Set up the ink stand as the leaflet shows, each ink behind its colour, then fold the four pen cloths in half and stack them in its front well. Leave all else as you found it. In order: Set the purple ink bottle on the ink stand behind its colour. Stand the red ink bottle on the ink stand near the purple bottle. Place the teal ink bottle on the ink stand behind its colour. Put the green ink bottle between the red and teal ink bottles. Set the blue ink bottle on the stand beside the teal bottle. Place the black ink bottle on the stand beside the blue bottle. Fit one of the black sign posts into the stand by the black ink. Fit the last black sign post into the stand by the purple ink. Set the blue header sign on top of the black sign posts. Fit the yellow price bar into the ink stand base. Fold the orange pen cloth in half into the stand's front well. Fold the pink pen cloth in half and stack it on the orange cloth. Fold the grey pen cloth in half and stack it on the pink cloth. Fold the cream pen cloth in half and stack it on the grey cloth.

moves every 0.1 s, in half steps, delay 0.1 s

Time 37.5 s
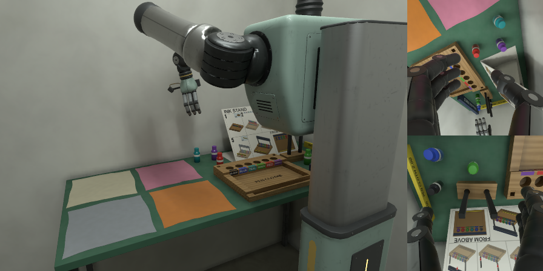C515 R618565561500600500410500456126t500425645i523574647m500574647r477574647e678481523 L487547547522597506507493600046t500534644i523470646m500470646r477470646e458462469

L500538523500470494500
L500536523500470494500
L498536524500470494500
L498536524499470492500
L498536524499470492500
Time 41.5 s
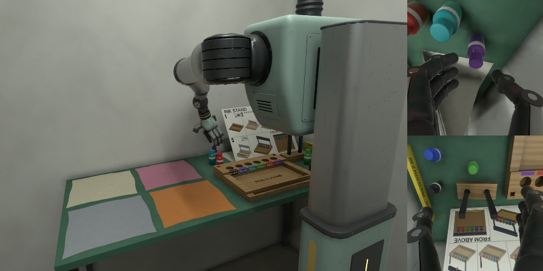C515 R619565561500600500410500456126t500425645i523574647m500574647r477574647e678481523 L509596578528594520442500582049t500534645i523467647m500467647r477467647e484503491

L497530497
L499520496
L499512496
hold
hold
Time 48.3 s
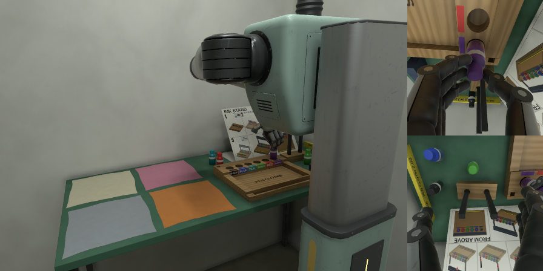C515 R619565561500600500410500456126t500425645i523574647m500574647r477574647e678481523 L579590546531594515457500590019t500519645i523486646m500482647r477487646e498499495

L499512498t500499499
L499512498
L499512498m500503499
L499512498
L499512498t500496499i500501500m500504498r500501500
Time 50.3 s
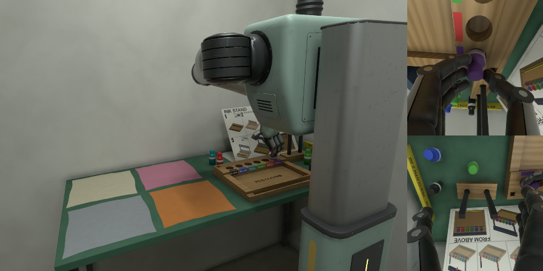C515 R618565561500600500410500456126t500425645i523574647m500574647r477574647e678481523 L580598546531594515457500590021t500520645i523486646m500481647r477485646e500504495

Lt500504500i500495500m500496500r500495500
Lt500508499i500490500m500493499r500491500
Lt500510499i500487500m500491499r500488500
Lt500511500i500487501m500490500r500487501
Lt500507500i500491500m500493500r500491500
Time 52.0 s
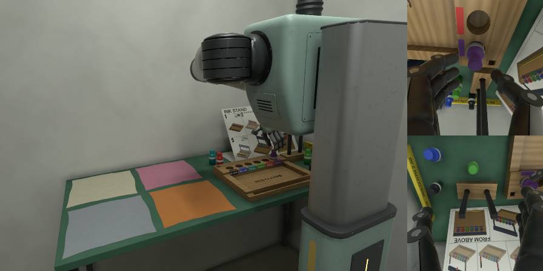C515 R618565561500600500410500456126t500425645i523574647m500574647r477574647e678481523 L579591546531594515457500590047t500533645i523468646m500468647r477468646e499501495

L488470491
L488478490
L488484491
L492490494
hold
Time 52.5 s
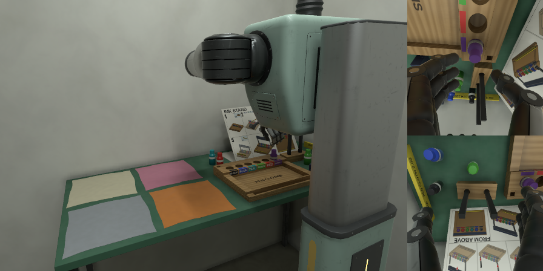C515 R618565561500600500410500456126t500425645i523574647m500574647r477574647e678481523 L576584544531594515457500590047t500533645i523468646m500468647r477468646e494496495

hold
hold
L488500496501496502500
L473500495499492503500
L455498493497486503500
L441496489495482504500
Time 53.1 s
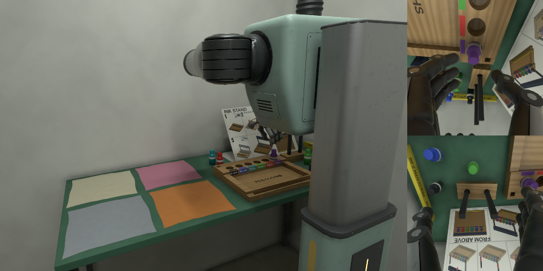C515 R619565561500600500410500456126t500425645i523574647m500574647r477574647e678481523 L573584544530594515454500589047t500533645i523468646m500468647r477468646e492496494

L428496488495478504500
L421496488496474506500e452484483
L418496489496474506500
L418496491494474506500
L417504500494474506500
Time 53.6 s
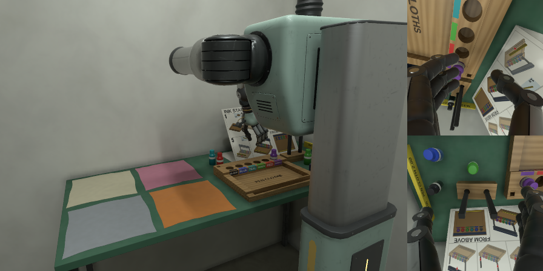C515 R618565561500600500410500456126t500425645i523574647m500574647r477574647e678481523 L554583542522596517436501577047t500533645i523468646m500468647r477468646e479493490

L419512512494472506500
L421518518494472506500
L423520521494474506500
L423520521494474506500
L425520521496474506500
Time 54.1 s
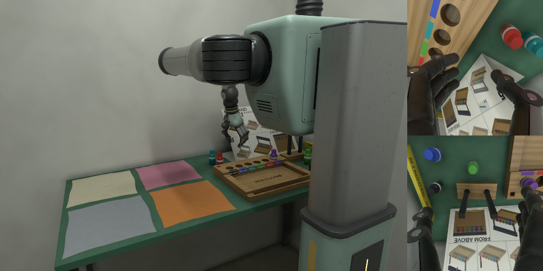C515 R618565561500600500410500456126t500425645i523574647m500574647r477574647e678481523 L531586545512598515419501558047t500533645i523468646m500468647r477468646e471494486

L434530517496478506500
L446544515497482503500
L469550509499490503500
L490550501
L499542498
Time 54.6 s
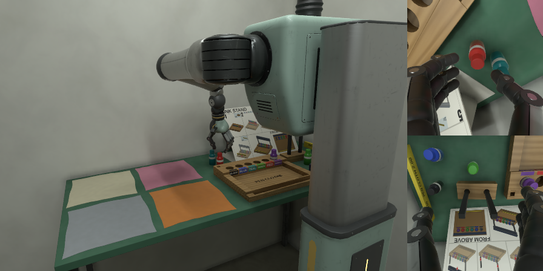C515 R618565561500600500410500456126t500425645i523574647m500574647r477574647e678481523 L516595550506599512409500542048t500533645i523468646m500468647r477468646e470499486

L501530496
L499514498
hold
hold
hold
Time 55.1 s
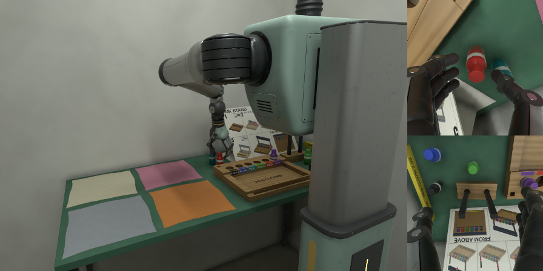C515 R618565561500600500410500456126t500425645i523574647m500574647r477574647e678481523 L516602550505599513409500542048t500533645i523468646m500468647r477468646e471503486

L499504496t500497500i500503500m500504500r500503500
L497508497t500495500i500505500m500505500r500505500
Lm500505500
Lt500495500i500505500m500505500r500505500
Lt500495500i500505500m500505500r500505500
Lt500495500i500505500m500505500
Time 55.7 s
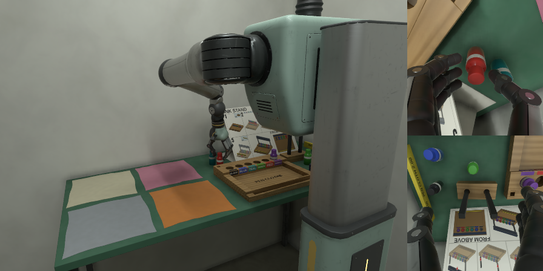C515 R618565561500600500410500456126t500425645i523574647m500574647r477574647e678481523 L515603550506599513409500542038t500529645i523473646m500473647r477473646e471503486

Lt500495500i500505500m500505500r500504500
Lt500495500i500505500m500505500r500504500
Lt500495500i500505500m500505500r500504500
Lt500495500i500505500m500505500r500504500
Lt500495500i500505500m500505500r500504500
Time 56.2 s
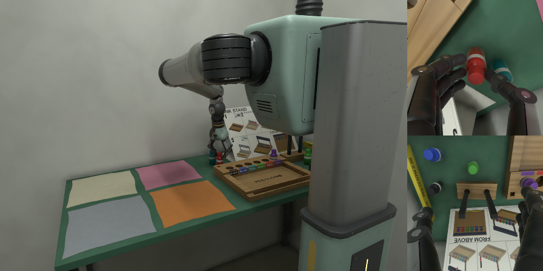C515 R618565561500600500410500456126t500425645i523574647m500574647r477574647e678481523 L515603550505599513409500542025t500523645i523480646m500480647r477479646e471503486

Lt500498500i500505500m500505500r500504500
Lt500501500i500505500m500501500r500504500
Li500505500m500500499r500504500
Li500505500r500504500
Li500505500r500504500
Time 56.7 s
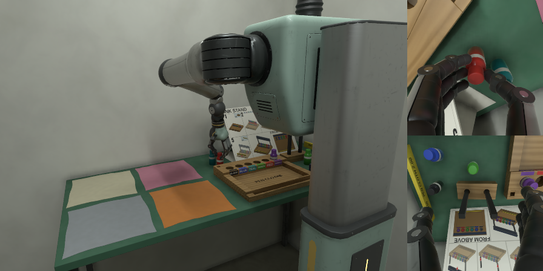C515 R618565561500600500410500456126t500425645i523574647m500574647r477574647e678481523 L515603550505599513409500542022t500522645i523487647m500482647r477484646e471503486

L499500498i500505500r500504500
L499490498i500505500r500504500
L499476496i500505500r500504500e499476503
L499460496r500505500e496466501
L501448497r500505500e494470500
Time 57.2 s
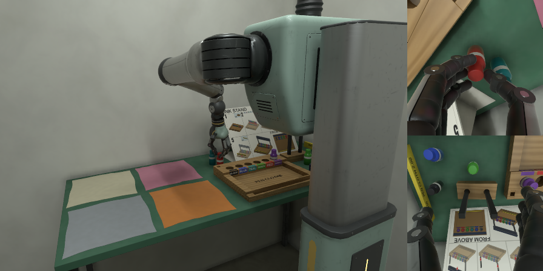C515 R618565561500600500410500456126t500425645i523574647m500574647r477574647e678481523 L515600550505599513409500542022t500522645i523493647m500482646r477490646e471501486

L512442492500504500500r500505500e494468500
L524440485500510500500t500496499i500502500m500502500r500501500
L541450477500518500500t500490497i500505498m500505499r500503498
L555466470500524500500t500497500i500501500m500502500r500501500
L563474473500528500500t500496500i500499500m500504500
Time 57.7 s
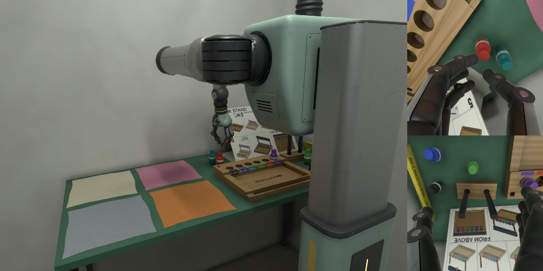C515 R618565561500600500410500456126t500425645i523574647m500574647r477574647e678481523 L521585547506599513413499549018t500519644i523497646m500483646r477495646e470492485

L568482478497528499500t500498501m500504501
L573492484497528499500t500497501
L574498493500526500500t500496500m500505500
L575500494500526500500t500496500m500506500
L576500492500528500500t500495500m500506500
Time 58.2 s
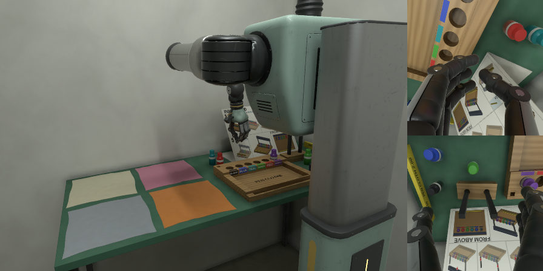C515 R618565561500600500410500456126t500425645i523574647m500574647r477574647e678481523 L540581543509599510428500570008t500514645i523496646m500488647r477495647e479490490

L574500493502526499500t500496500m500505500
L572502493502526499500t500496500m500504499e559490515
L572504493500526500500t500496500e562490514
L568508495499526498500t500499500i500501500r500501500e562504512
L549522495499518498500t500493497i500504498m500505498r500504498
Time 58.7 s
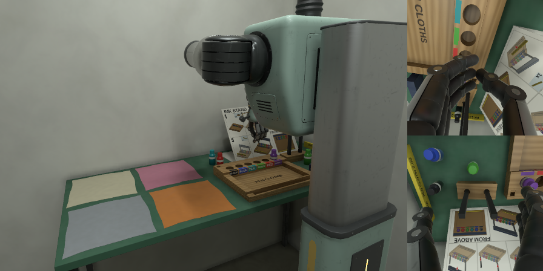C515 R618565561500600500410500456126t500425645i523574647m500574647r477574647e678481523 L561581542512599507449500586000t500510645i523496646m500494647r477496647e496488495

L528532496500510500500t500497498i500502499m500503499r500502499
L511532496
L503524497
L501514496t500498499
hold
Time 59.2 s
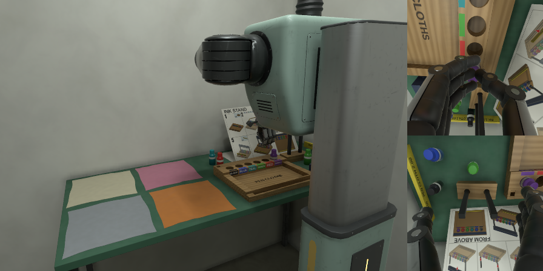C515 R618565561500600500410500456126t500425645i523574647m500574647r477574647e678481523 L569588541512599506457500590000t500508644i523498645m500494647r477498645e503493496

hold
L489500498500496500500t500499500i500499501
L477498500500490500500t500506501i500491502m500495500r500492502
L466494500500484500500t500518501i500480502m500487500r500480502
L455492499500480500500t500524501i500476501m500474500r500475501
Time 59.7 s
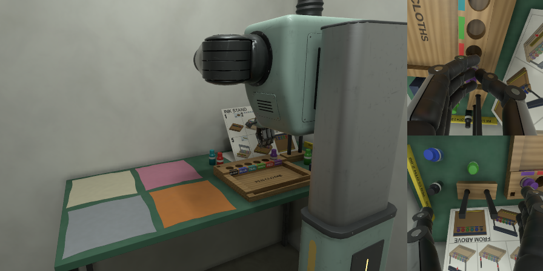C515 R619565561500600500410500456126t500425645i523574647m500574647r477574647e678481523 L567588541512599506454500589000t500509645i523497646m500493647r477497646e501493496

L444490499500476500500t500524500i500474500r500474500
L438490499500472500500m500481499r500482499
L434492500500470500500m500490499
L436496504498470501500
L437502508499470503500m500498500r500498500
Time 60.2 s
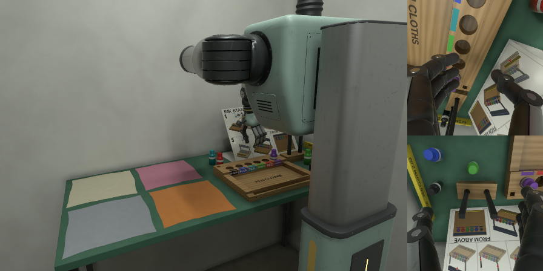C515 R618565561500600500410500456126t500425645i523574647m500574647r477574647e678481523 L552585542511599508434501575050t500535645i523467647m500467646r477467647e488492493

L438508512501472502500
L438510512500472500500
L436512512500470500500
L439512513500470500500
L439512513498472501500
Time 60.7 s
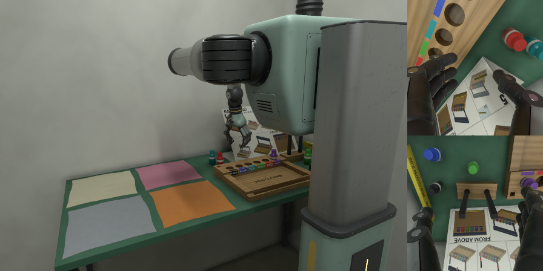C515 R618565561500600500410500456126t500425645i523574647m500574647r477574647e678481523 L534587545507599510416501554054t500537645i523466647m500465646r477465646e478494490

L437510514498472501500e478500493
L439512513501472502500
L446522511501474502500
L462536505500482500500
L478550504500490500500
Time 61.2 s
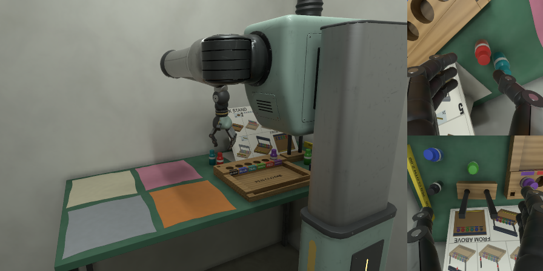C515 R618565561500600500410500456126t500425645i523574647m500574647r477574647e678481523 L518591550503599510404500530054t500537645i523466647m500465646r477465646e473496487

L494560500
L499556498
L499544498
L501532497
L501522496
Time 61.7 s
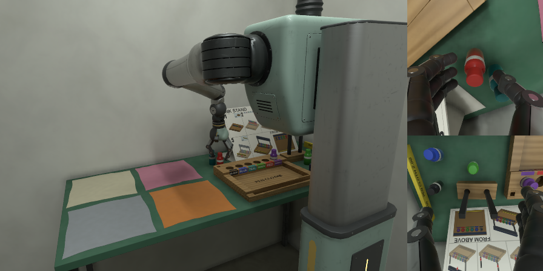C515 R619565561500600500410500456126t500425645i523574647m500574647r477574647e678481523 L515605551503599510403500525054t500537645i523466647m500465646r477465646e474505487

L499512496
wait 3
Lt500496500i500504500m500503500r500503500
Lt500495500i500506500m500505500r500505500
Lt500495500
Lt500495500i500506500m500505500r500505500
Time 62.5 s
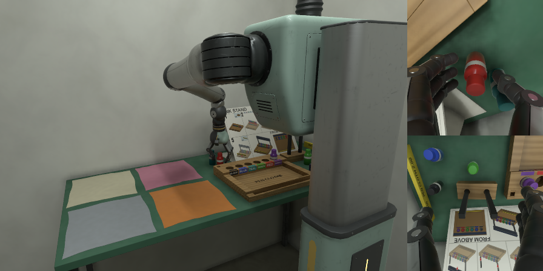C515 R618565561500600500410500456126t500425645i523574647m500574647r477574647e678481523 L515608550503599510403500525050t500535645i523468647m500467646r477467647e475507487

L499500498t500495500i500506500m500505500r500505500
Lt500495500i500506500m500505500r500505500
Lt500495500i500506500m500505500r500505500
Lt500494500i500506500m500505500r500505500
Lt500495500i500506500m500505500r500505500
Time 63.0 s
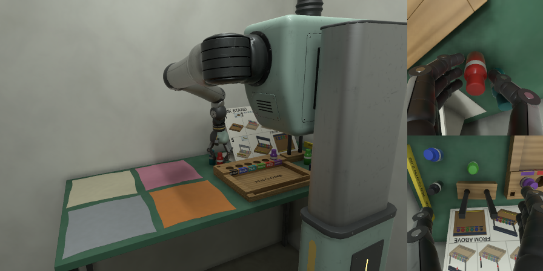C515 R618565561500600500410500456126t500425645i523574647m500574647r477574647e678481523 L515608550503599510403500525037t500528645i523476647m500474646r477474647e475507487

Lt500495500i500506500m500504500r500505500
Lt500499500i500506500m500500501r500505500
Li500506500r500505500
Li500506500r500505500
Li500506499m500500499r500505500
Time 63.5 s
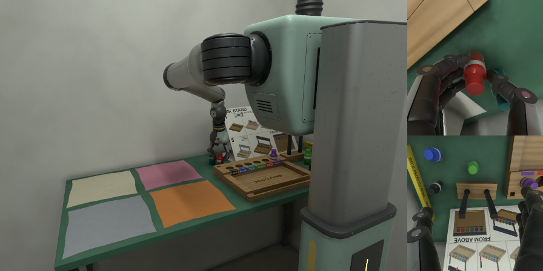C515 R618565561500600500410500456126t500425645i523574647m500574647r477574647e678481523 L515608550503599510403500525032t500525645i523485647m500475647r477481647e475507487

Li500506499r500505500
Li500506499r500505500
Lr500505500
Li500505500r500505500
Li500505500r500505500
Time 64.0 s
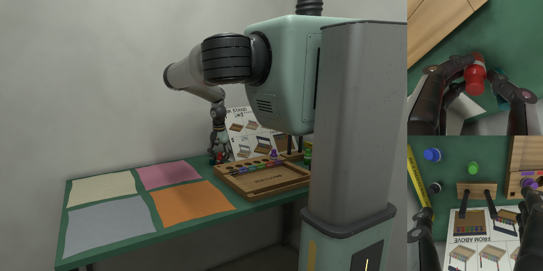C515 R618565561500600500410500456126t500425645i523574647m500574647r477574647e678481523 L515608550503599510403500525032t500525645i523491647m500475646r477488647e475507487

Lr500505500
Lr500505500
Lt500495499i500502499m500501500r500501499
Lt500490497i500504498m500504499r500503498
Lt500486496i500506497m500506499r500504497
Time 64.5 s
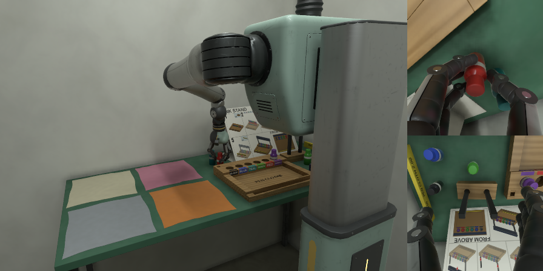C515 R618565561500600500410500456126t500425645i523574647m500574647r477574647e678481523 L515608550503599510403500525032t500525645i523495647m500476646r477493647e475507487

Lt500488496
Lm500508498r500505498
Lm500509498
hold
Li500502500
hold
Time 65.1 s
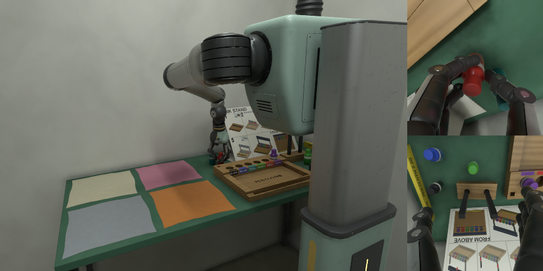C515 R618565561500600500410500456126t500425645i523574647m500574647r477574647e678481523 L515608550503599510403500525028t500521644i523498645m500475647r477494646e475507487

hold
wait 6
Li500501499m500510497
hold
hold
hold
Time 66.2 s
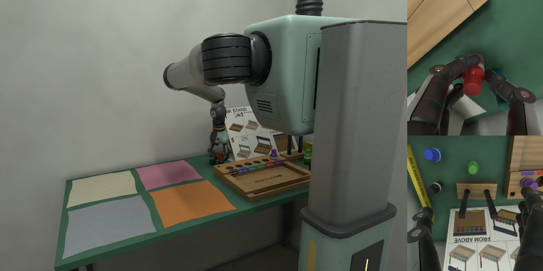C515 R618565561500600500410500456126t500425645i523574647m500574647r477574647e678481523 L515608550503599510403500525028t500521644i523499646m500475647r477494646e475507487

hold
L499488498
L499474496
L499460496
L501448496t500490497m500511497
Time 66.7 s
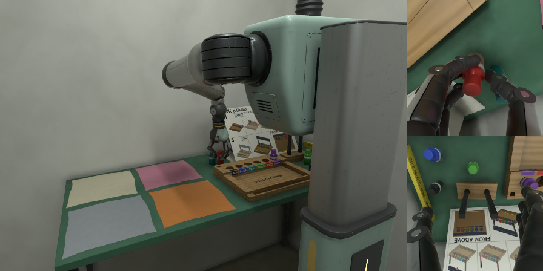C515 R618565561500600500410500456126t500425645i523574647m500574647r477574647e678481523 L515604550503599510403500525028t500521644i523498645m500475647r477494646e474505487

L507436495500502500500t500488496r500505498e496456501
L516434490500506500500t500487495i500502499m500512496r500506498
L530448483500516500500t500486495i500503499m500513496
L544466474500526500500
L554476472500530500500e517472507
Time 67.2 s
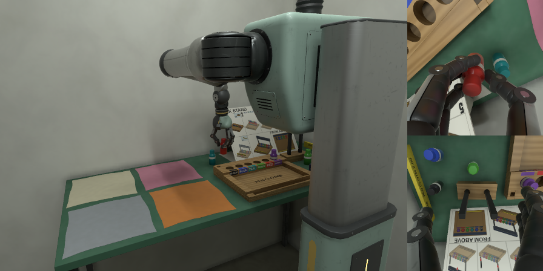C515 R619565561500600500410500456126t500425645i523574647m500574647r477574647e678480523 L520588548504599510406500534028t500521644i523499645m500475646r477495646e472495487

L556482473500530500500e525462510
L560490478498530501500e533472514
L563494486498532501500e540486517
L567502491500532500500e545498518
L568504493500530500500e551498518
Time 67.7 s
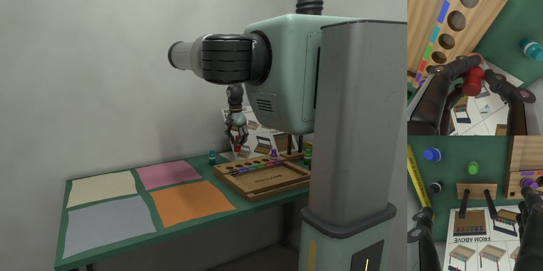C515 R619565561500600500410500456126t500425645i523574647m500574647r477574647e678481523 L537585543506599508420500560028t500521644i523499645m500475646r477496645e480489490

L568504493500530500500e550496516
L568502495500530500500
L566502493500530500500
L566504493500530500500i500501500m500514496r500503499
L564506494500530500500
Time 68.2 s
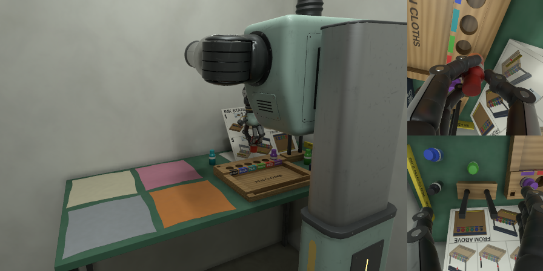C515 R619565561500600500410500456126t500425645i523574647m500574647r477574647e678481523 L556585542508600506441500581028t500521644i523499645m500475646r477496645e494488494

L557510494502528499500
L542522493501520497500e536518504
L526532495500510500500e524528506
L511532496500504500500e516524503
L503524497
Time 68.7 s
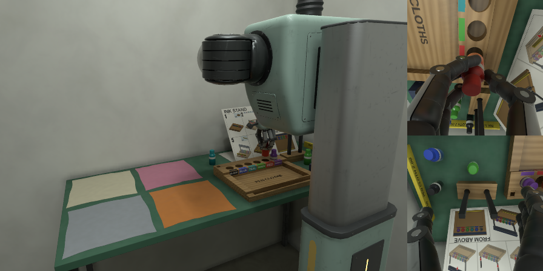C515 R618564561500600500410500456126t500425645i523574647m500574647r477574647e678481523 L569591541509599504457500590028t500521644i523499646m500475647r477496646e506492496

L499514498
hold
hold
Lm500515495
L497504499498500501500
L498508501494500502500
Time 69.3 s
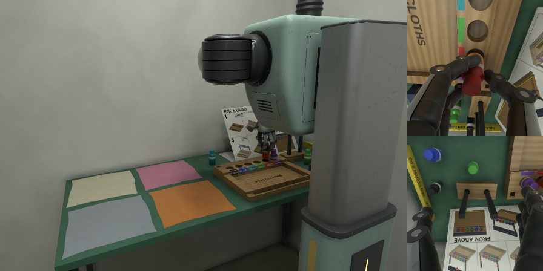C515 R618565561500600500410500456126t500425645i523574647m500574647r477574647e678481523 L569593541509599504457500590028t500521644i523499646m500475646r477496646e507494497

L498508501492500503500
L500508500494500502500
L497510499
L497512499
L497512499
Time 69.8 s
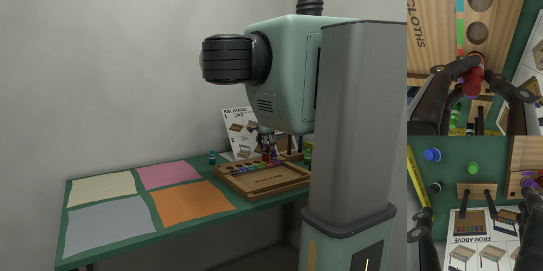C515 R619565561500600500410500456126t500425645i523574647m500574647r477574647e678481523 L569596542508600500457504590028t500521644i523499646m500475646r477496646e511496497

L499512496
L499512496
L499512498
L499510498
L499510498
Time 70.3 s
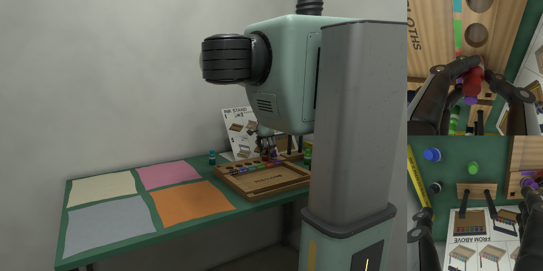C515 R618565561500600500410500456126t500425645i523574647m500574647r477574647e678481523 L568599542508600500457503590028t500521644i523499646m500475646r477496646e512498497

L499512498
L499512496
L499512496i500499500
L499510498
L501510497
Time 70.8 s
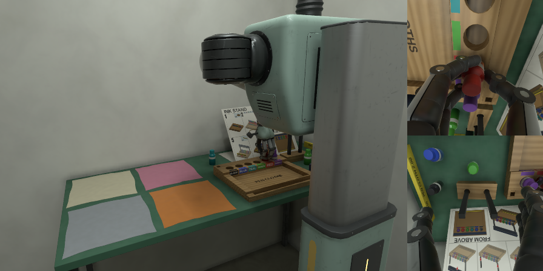C515 R618565561500600500410500456126t500425645i523574647m500574647r477574647e678481523 L568602542508600500457503590028t500521644i523499646m500475646r477496646e512500497

L501510496
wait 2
L497500499t500488496i500501500m500514495r500503499
Lt500495498i500501500m500507498r500501499
Lt500501500i500499500m500500501r500499500
Lm500499500
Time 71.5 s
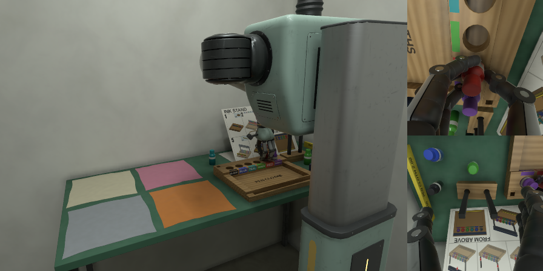C515 R618565561500600500410500456126t500425645i523574647m500574647r477574647e678481523 L568604542508600500457503590028t500521644i523499646m500475646r477496646e513501496

Lt500501500i500498500r500499500
Lt500501500i500498500m500499499r500499500
Lt500502500i500497500m500499500r500498500
Lt500506500i500491500m500495500r500492500
Lt500509500i500484500m500491500r500483500
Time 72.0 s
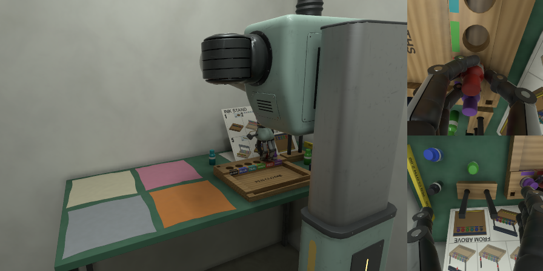C515 R618565561500600500410500456126t500425645i523574647m500574647r477574647e678481523 L568604542508600500457503590033t500523644i523497645m500472647r477494646e513501496

Lt500512500i500479500m500486499r500473500
Lt500513500i500471500m500487499r500473499
Lt500511500i500472500m500491500r500477499
Lt500507500i500485501m500497500r500491500
L499502498t500503500i500495501m500501500r500499501
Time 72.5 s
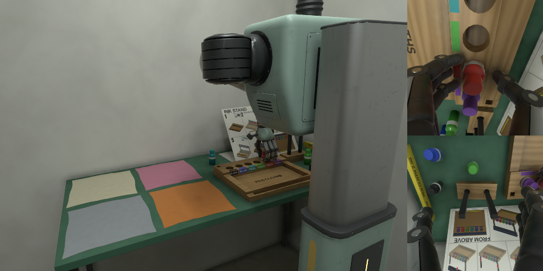C515 R618565561500600500410500456126t500425645i523574647m500574647r477574647e678481523 L568604542508600500457503590061t500536645i523469645m500457646r477466645e513501497

Lt500500501i500502501m500503500
Lt500498500m500503500r500503501
Lm500503500
Lt500498500m500503500
Lm500503500
Lm500504500
hold
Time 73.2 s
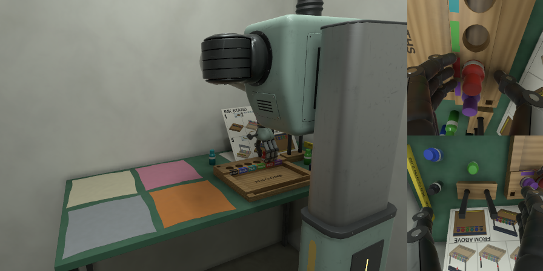C515 R618565561500600500410500456126t500425645i523574647m500574647r477574647e678481523 L568604542508600500457503590058t500537645i523465646m500461646r477465646e513501496

Lm500503500
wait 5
L499496498
L499488498
L499480496
L499474496
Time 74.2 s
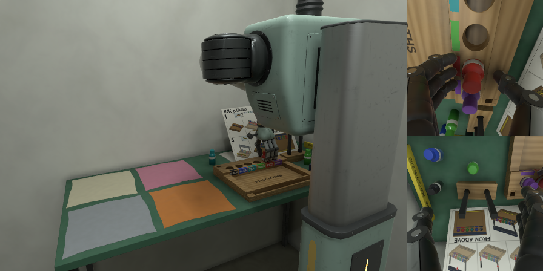C515 R618565561500600500410500456126t500425645i523574647m500574647r477574647e678481523 L568603542508600500457503590055t500537645i523465646m500464646r477465646e513500497

L499466498
L499460498
L495458493
L488460491
L487466492
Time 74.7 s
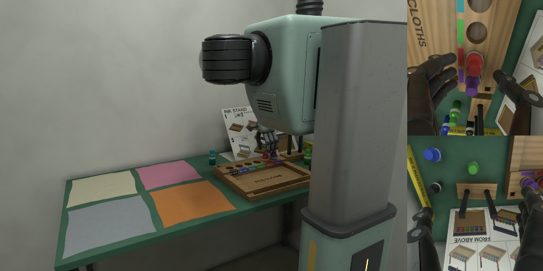C515 R619565561500600500410500456126t500425645i523574647m500574647r477574647e678481523 L568593541508600500457503590055t500537645i523465646m500464646r477465646e510494497

L485470493
L491480493
L492486494
hold
L499498496
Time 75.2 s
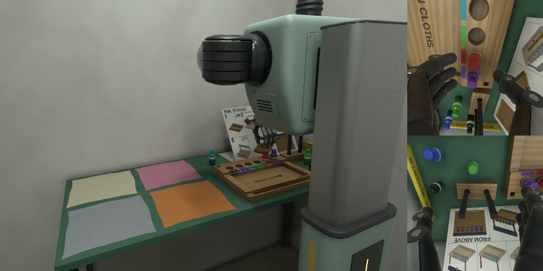C515 R618565561500600500410500456126t500425645i523574647m500574647r477574647e678481523 L565586540508600500457503590055t500537645i523465646m500464646r477465646e505490496

hold
hold
L487500500
L474500503500496500500
L457500505500492500500
